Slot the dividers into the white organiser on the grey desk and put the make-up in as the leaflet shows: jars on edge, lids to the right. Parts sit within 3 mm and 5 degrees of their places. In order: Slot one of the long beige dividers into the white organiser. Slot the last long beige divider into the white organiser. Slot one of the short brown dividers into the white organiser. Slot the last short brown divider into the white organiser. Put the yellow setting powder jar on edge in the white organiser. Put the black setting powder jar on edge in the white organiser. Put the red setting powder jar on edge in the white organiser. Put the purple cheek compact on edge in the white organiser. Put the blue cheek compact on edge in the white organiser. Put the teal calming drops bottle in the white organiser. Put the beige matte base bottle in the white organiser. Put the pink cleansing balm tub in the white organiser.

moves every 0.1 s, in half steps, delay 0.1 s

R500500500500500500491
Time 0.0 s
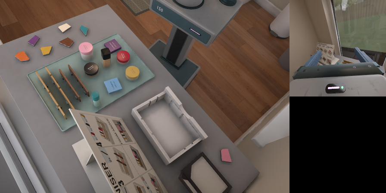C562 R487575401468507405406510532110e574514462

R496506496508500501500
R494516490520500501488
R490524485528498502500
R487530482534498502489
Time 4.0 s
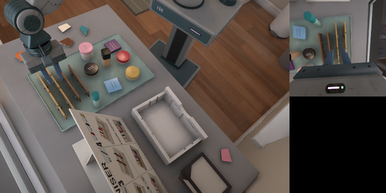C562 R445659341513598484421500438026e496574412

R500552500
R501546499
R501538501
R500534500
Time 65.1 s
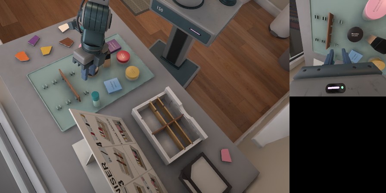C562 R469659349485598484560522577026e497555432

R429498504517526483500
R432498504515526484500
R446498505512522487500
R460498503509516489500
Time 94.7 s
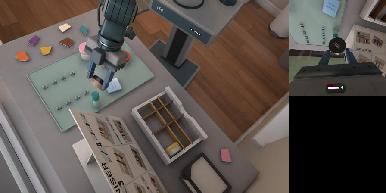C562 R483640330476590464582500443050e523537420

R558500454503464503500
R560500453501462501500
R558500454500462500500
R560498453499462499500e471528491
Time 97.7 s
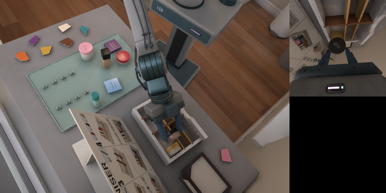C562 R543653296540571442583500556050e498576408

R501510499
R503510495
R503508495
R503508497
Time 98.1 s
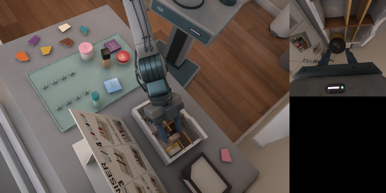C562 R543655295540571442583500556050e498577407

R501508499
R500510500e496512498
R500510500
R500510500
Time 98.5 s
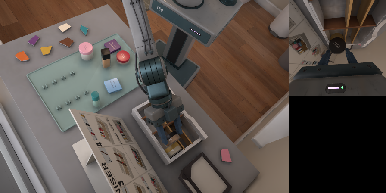C562 R543658295540571442583500556050e498579406

R500510500
R500512500
R500512500
R500510500
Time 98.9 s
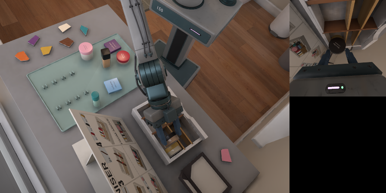C562 R543660295540571442583500556050e498581405

R500510500
R500512500
R500512500
R499510501
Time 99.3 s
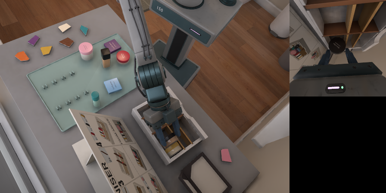C562 R543662295540571442583500556050e498582405

R499510501
R500512500
R500512500
R500508500
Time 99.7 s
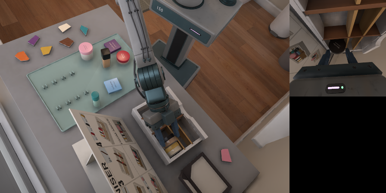C562 R543665295540571442583500556050e498583404

R500504500
hold
hold
R500500500500500500515
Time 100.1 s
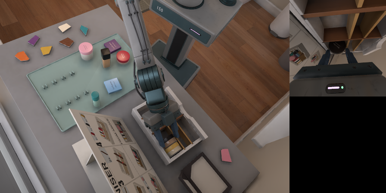C562 R543666295540571442583500556050e498584404

R500500500500500500503
hold
hold
hold
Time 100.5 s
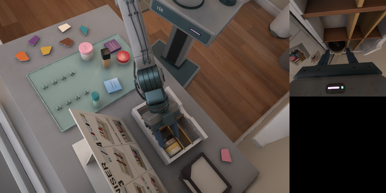C562 R543666295540571442583500556053e498584404

hold
R498474507503502503500
R495454515505502506500
R487462533512500516500
R477486547520500525500
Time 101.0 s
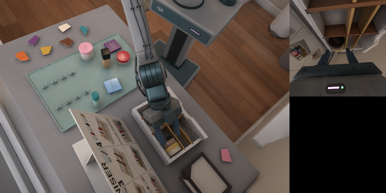C562 R543661296538573443583500555053e499578405

R474492552524502530500
R475494557525502528500
R469494562525502528500
R466496567524502530513e545438508
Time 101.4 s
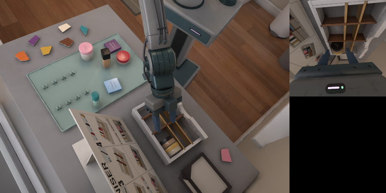C562 R538659307521587456583508556053e509561406

R464496580526502530500e542444514
R460500591528502529513
R458502598528502526500
R457502599530502525500
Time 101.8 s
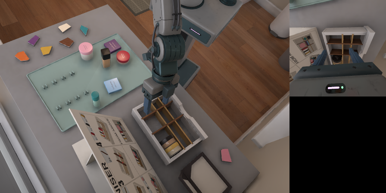C562 R529658324501596473581515557074e518548409

R459502595533504522500
R463502591536504519500
R466504583536504516500
R471506573534504518500
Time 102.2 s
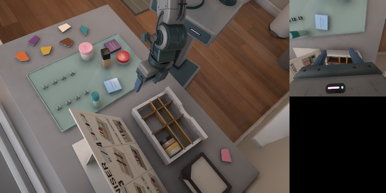C562 R521658345484599496580515559074e524541413

R476508561534504518500e506512479
R480510553536506516500
R480512547536506516500
R485512543536504516500
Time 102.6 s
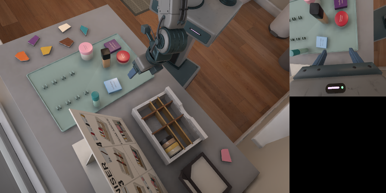C562 R515660359472594521580510559074e526542409

R485510540536504516500
R483510541534506515500
R483510541533506516500
R485508540533504516500
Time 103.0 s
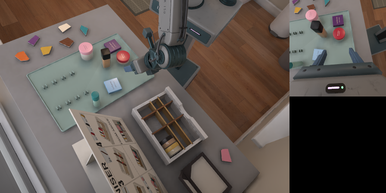C562 R511662368463581546581504558074e527549401

R488506532528504513500
R491506524519502510500
R495502512511500506500
hold
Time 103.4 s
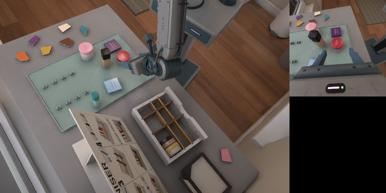C562 R509663375457566562582501557074e528555394

hold
hold
R488522511
R478542520501500499500
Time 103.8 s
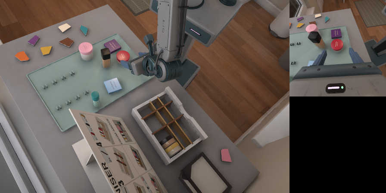C562 R508664376456564563582501557074e529556393

R477544523
R482536519
R488532516
R489530515499500499493
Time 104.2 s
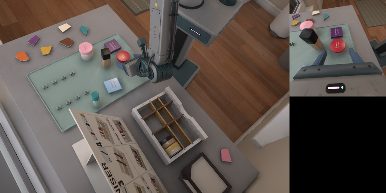C562 R504673381457564563582500557074e525561392

R492520509
R497510505
R500504503
hold
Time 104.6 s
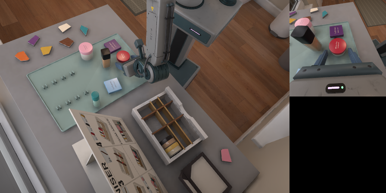C562 R502677382457565563582499557067e524563392

hold
R500500500500500500477
hold
hold
hold
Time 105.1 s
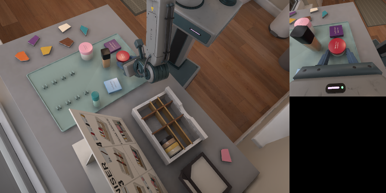C562 R502677383457565563582499557053e524563392

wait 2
R501470499e499480514
R503444495496500498500
R507446486485498495500
R510462475474498491500
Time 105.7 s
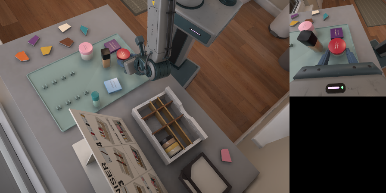C562 R503671382457566562582500557053e524558395

R510470469468498488500
R512470468466496485500
R513470467464496486500
R513470467465496488500
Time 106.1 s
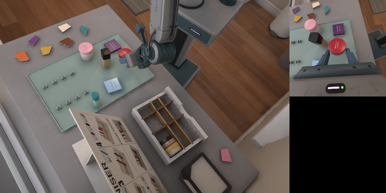C562 R505663376462581544581506558053e525547405

R512470465467496487500
R514470464467496487500
R515470466465496488500
R515468466465496488500
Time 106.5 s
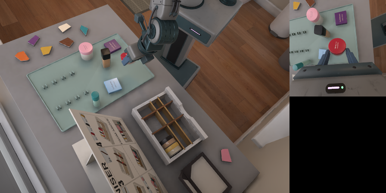C562 R508657368470593521581513558053e527537416

R515468463466496485500e498474549
R517472456466496485500e495482542
R527480436470496484500e489498518
R538488413474494483500e482516492
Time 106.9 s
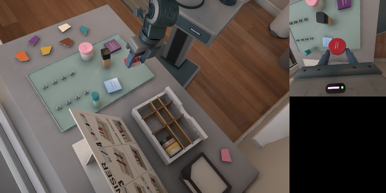C562 R511651360479598495581520555053e527532426

R545494399477494483500e473528476
R546498395480494480500e467538468
R548500397480496478500e463544464
R546500398479496476500
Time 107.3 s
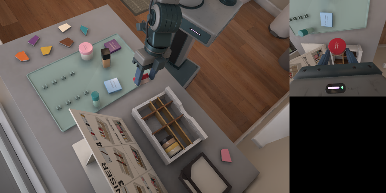C562 R520649339493597478581519555053e522537421

R543500406478496472500
R539502417476498470500
R533502428476498470500
R532502437478496472500
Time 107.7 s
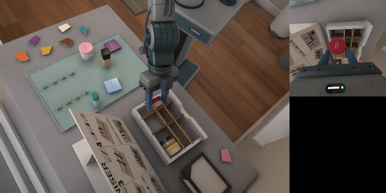C562 R530649318513592462583511555053e513549415

R529504442478498472500
R526508448479498470500
R518522466486498481500
R507534481492500491500
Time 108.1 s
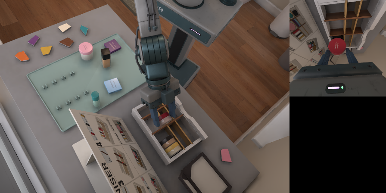C562 R537650305532580449583502555053e502563412

R505524493
R501510499499500499500
hold
hold
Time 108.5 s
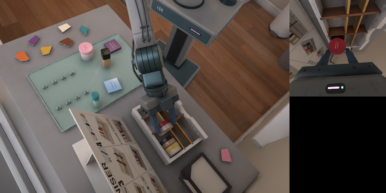C562 R538655303536576446583500555053e499569411

hold
R501502499
R504504496
R506506492
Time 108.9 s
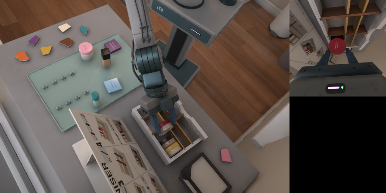C562 R538655303536576446583500555052e499570411

R506504492
hold
R501496499
R500500500500498500500
